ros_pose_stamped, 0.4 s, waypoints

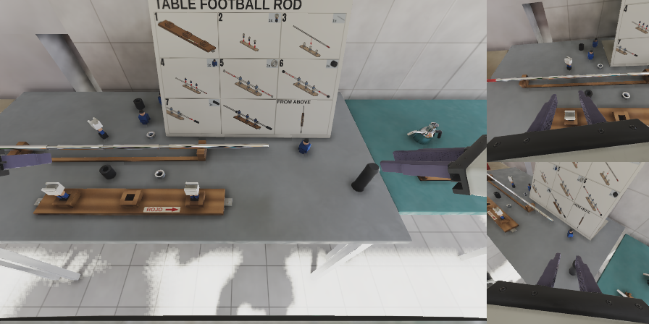R 433 -332 987, 58 40 -71, 57 -82 0, 38. L 449 492 970, 69 8 -72, 13 -99 1, 54. Base. Head 0 52. Camera 145 0 1352, 62 0 -79, 0 -100 0
right_pose: {position: {x: 0.4333, y: -0.3321, z: 0.9865}, orientation: {x: -0.881, y: -0.278, z: -0.367, w: 0.114}}
right_gripper: {position: 0.0382}
left_pose: {position: {x: 0.4495, y: 0.4924, z: 0.9703}, orientation: {x: -0.926, y: -0.061, z: -0.373, w: 0.020}}
left_gripper: {position: 0.0543}
base: {forward: 0.0000, left: 0.0000, turn_left: 0.000}
head: {pan: 0.000, tilt: 0.907}

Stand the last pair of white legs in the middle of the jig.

right_pose: {position: {x: 0.4336, y: -0.3324, z: 0.9866}, orientation: {x: -0.880, y: -0.278, z: -0.367, w: 0.114}}
left_pose: {position: {x: 0.5096, y: 0.4908, z: 1.0274}, orientation: {x: -0.921, y: -0.161, z: -0.351, w: 0.050}}
base: {forward: -0.0003, left: 0.0000, turn_left: 0.000}
head: {pan: -0.002, tilt: 0.906}
